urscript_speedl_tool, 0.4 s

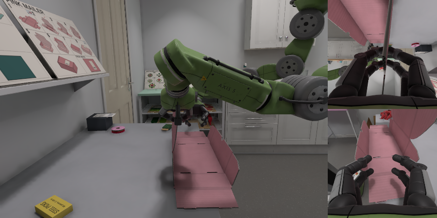R 144 279 953, -15 39 -91, -99 -2 16, 46, tips 18 -31 147, 18 31 146, -18 31 147, -18 -30 146. L 42 160 635, 6 64 77, -100 -2 10, 0, tips 18 17 143, 18 4 142, -18 3 141, -18 16 144. Base. Camera 1215, -1 22 98, 100 4 0

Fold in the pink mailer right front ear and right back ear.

speedl(in_tool([-0.059, 0.003, -0.012, -0.24, 0.32, 0.13]), a=5) # right
rq_move(162) # right
set_thumb([0.000, 0.000, 0.000]) # right
set_index([0.000, 0.000, 0.000]) # right
set_middle([0.000, 0.000, 0.000]) # right
set_ring([0.000, 0.000, 0.000]) # right
speedl(in_tool([-0.001, 0.000, 0.001, 0.00, 0.00, 0.00]), a=5) # left
rq_move(255) # left
set_thumb([0.000, 0.000, 0.000]) # left
set_index([0.000, 0.000, 0.000]) # left
set_middle([0.000, 0.000, 0.000]) # left
set_ring([0.000, 0.000, 0.000]) # left
set_base([0.000, 0.000, 0.000])
